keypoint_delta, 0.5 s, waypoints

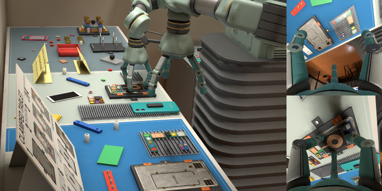R 4 660 1661, 0 100 0, 69 0 -72, 62, tips 0 -39 147, 34 20 146, -33 19 147. L 109 474 1203, 0 100 0, -22 0 97, 142, tips 0 82 147, 71 -41 147, -71 -41 147. Base. Camera 696, 2 39 92, 100 -6 0

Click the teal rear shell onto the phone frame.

R500446500503499497496499503t500500500i499499500m500500500 L500500500500500500500500500 B500500500
